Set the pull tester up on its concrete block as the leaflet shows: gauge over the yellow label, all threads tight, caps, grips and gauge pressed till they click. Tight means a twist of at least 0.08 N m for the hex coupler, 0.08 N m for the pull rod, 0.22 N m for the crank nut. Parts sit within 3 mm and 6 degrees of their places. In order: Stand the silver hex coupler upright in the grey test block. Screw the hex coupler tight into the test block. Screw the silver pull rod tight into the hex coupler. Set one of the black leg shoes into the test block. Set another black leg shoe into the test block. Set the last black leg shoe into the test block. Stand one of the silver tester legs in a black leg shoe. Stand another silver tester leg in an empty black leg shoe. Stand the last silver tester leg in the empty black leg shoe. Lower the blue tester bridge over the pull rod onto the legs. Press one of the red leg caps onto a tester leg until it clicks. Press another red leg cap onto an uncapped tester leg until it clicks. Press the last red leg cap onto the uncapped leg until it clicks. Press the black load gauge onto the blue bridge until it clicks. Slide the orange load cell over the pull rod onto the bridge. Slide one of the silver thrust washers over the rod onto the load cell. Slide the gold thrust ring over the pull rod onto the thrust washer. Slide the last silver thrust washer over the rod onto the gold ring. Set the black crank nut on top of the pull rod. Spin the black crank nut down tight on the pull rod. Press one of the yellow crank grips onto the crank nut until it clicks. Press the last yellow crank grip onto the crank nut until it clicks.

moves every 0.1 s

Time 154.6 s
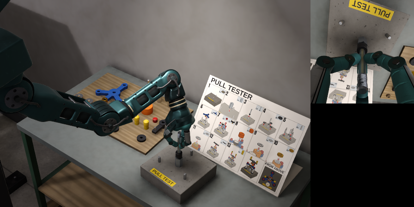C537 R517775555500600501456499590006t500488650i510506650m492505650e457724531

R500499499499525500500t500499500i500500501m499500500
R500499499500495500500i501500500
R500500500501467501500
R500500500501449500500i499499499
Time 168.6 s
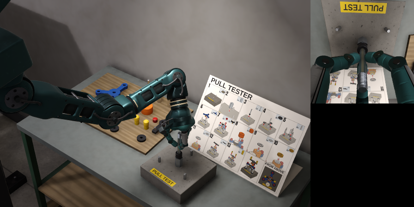C537 R517775555500600500470500595009t500487651i512507651m490506651e459720532

R500501500500449500500
R500500500500442500500
R500500500500440499500i498499499
R500500499500440499500t500497502i501501501m498501501
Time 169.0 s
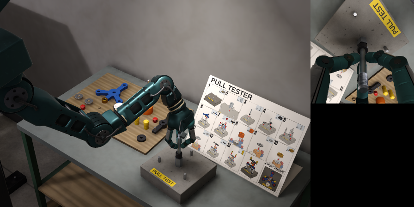C537 R517775555499600500406499535010t500487650i513507651m490506651e450733525

R500500499500441499500t500504498i491495496m508495496
R500500499500443499500t500512494i482490489m517490489
R501500499501471499500t500518490i477486483m523487483
R501500499501510500500i478487484
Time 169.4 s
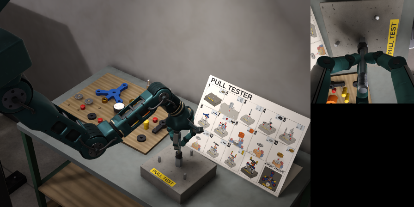C537 R517775555500600501402500479006t500489650i511506650m491505650e447738518

R501500499500539501500t500514491m521488484
R501500499500554501500t500514492
R501500499500560500500
R500499500499561500500
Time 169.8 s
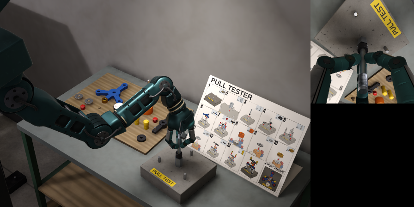C537 R517775555500600501415499553006t500489650i511506650m492505650e450733524

R500499500499560501500
R500500500500560501500t500513493i480489487m519489487
R500499500499545500500t500506497i491495495m509495495
R500499500499525500500t500499500i499500500m499500500
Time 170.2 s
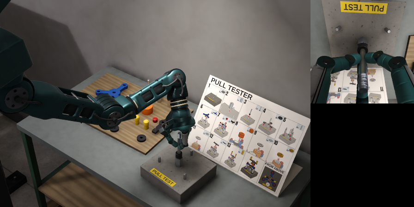C537 R518775555500600500472500596007t500489650i511507651m491505650e459721532

R499499500500510500500i501500500
hold
R500500500500501500500
Ri499499499
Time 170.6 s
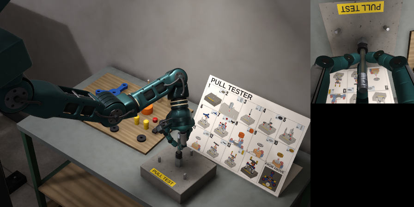C537 R518775554500600500478500598010t500487650i513507651m490506651e460719533

Rm502499499
Rt500502499i498499499
Rm502499499
R500500500500493500500i498499499m503498499
R500500500500474500500i497498499
R499500501500455500500t500502499
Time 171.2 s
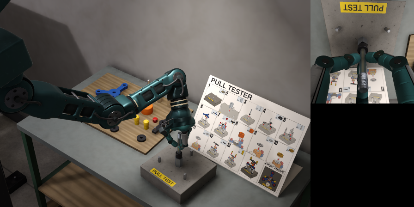C537 R518775555500600501463499593009t500487650i513507651m490506651e458722532

R499500500500444500500
R499499499500441500500t500503499m503499498
R499500499500440499500i497498498
R500500499500440499500t500501500i495497498m504498498
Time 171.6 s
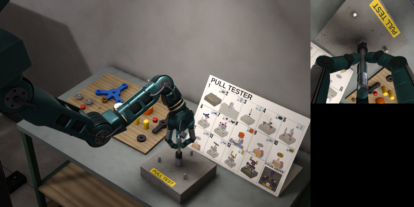C537 R517775555499600500406499535009t500487650i512507651m490506650e449734524

R500500499501441500500t500507496i486492492m513493492
R501500499501454500500t500515492i478488485m521488485
R501500499501490499500t500516491i478487484m522487484
R501500499500526500500
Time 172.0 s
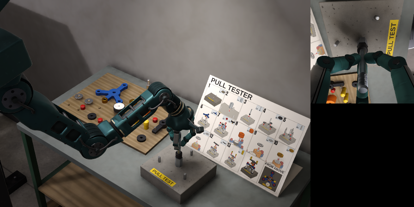C537 R517775555500600500402500479006t500489650i511506650m492505650e447738518

R501500499500549501500
R501500499500558500500
R501500499500560500500
R500500500500560500500
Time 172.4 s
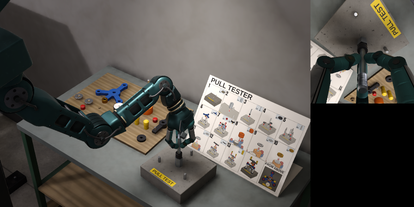C537 R517775555500600501415499553006t500489650i511506650m492505650e450732525

R500500500499561501500
R500499500499555501500t500510495i485492491m514492491
R500499499499536500500t500502499i496498498m504498498
R500499499500510500500t500499500i501500500m499500500
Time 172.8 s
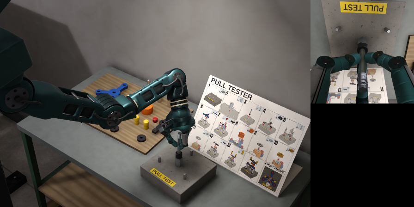C537 R518775555500600500473500596007t500488650i511506651m491505650e459720532

R499500500500480500500
R499500500500457500500
R499500500500444500500
R500500500501441500500t500502499i498499499m502499499
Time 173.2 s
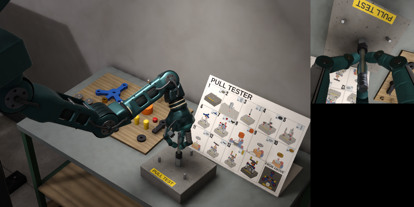C537 R517775555499600500430499571010t500487650i512507651m490506651e453728528

R500500500501440499500
R500500499501439499500t500500501i497498499m503498499
R500500499501440499500t500507497i487493493m512493493
R501500500501454499500t500515492i479488486m521488485
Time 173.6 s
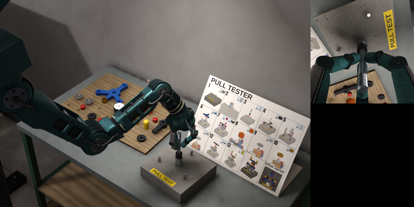C537 R517775555499600500400499493008t500487651i511506650m490506651e447737519

R501500500501490499500t500516490i479488485m522487484
R501500500501526500500t500515491
R501500500500548500500
R501499500500557500500
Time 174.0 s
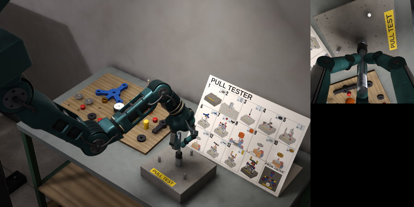C537 R517776555499600500401499512006t500489650i510506650m491505650e448736521

R501499500500560500500
R501500500500560500500i480489486
R501500500499560500500
R501499500499554500500t500510495i487492492m514492491
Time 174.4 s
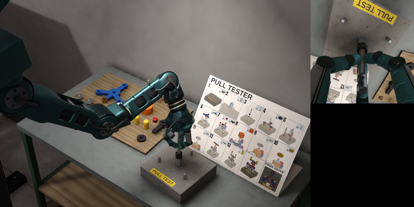C537 R517776555500600501437499578006t500489650i510506650m491505650e455726530

R500499500499536500500t500502499i497498498m504498498
R500499500500511500500t500499500i501500500m499500500
R500500500500480500500
R500500500500457500500t500501499i499499499
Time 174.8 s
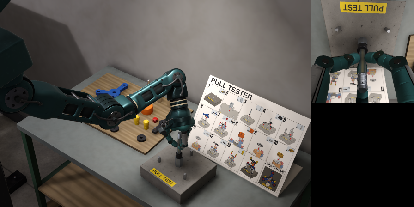C537 R518775555500600500463500593010t500487650i512507651m490506651e458722532

R499500500500445500500i498499499
R499500500500441500500m502499499
R500500499500439500500i497498499
R500500499500440500500t500500501m503498499
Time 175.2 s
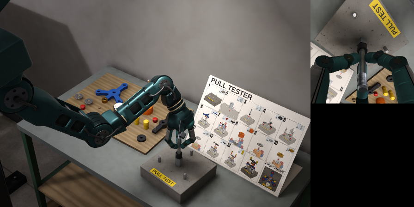C537 R517775555499600500411499545010t500487650i512507650m490506650e449734524

R500500499501441499500t500508497i488493493m512493493
R501500499501454499500t500515492i480488486m521488486
R501500499501490499500t500516491i478487485m521488485
R501500499500526500500i479488485
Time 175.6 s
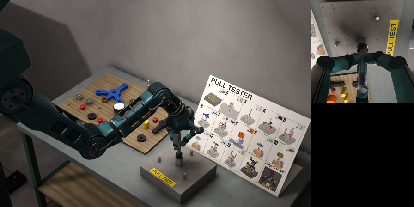C537 R517775555500600500402500479006t500488650i510506650m491505650e446738518

R501500500500548501500
R501500500500557501500
R501500500500560500500
R500500500499561500500
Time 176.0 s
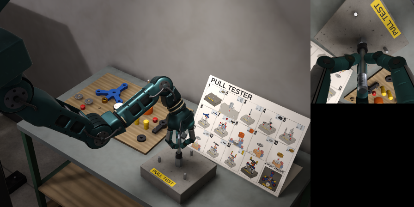C537 R517776555500600501415499552006t500489650i510506650m491505650e450732525

R500500500499561501500
R500500500499554501500t500510494i486492491m514492491
R500500499499536500500t500502499i497498498m503498498
R500499499499517500500t500499500i501500500m499500500
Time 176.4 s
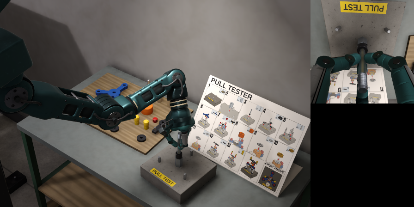C537 R517776555500600500472500596007t500488650i511506650m491505650e459720532

R500500500500506501500
R500500500
Rt500501500
Ri498499499m502499499
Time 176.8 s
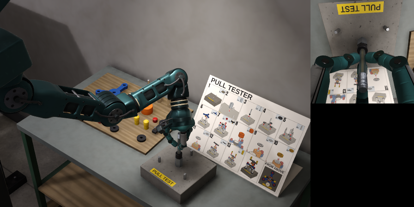C537 R517775555500600500478500597010t500487650i512507651m489506651e460718533

Rt500502499
hold
R500501500i497498499
Rt500502499m503499499
hold
Ri497498499
Rm503498499
Rt500502499i496498498
R500501500500490500500
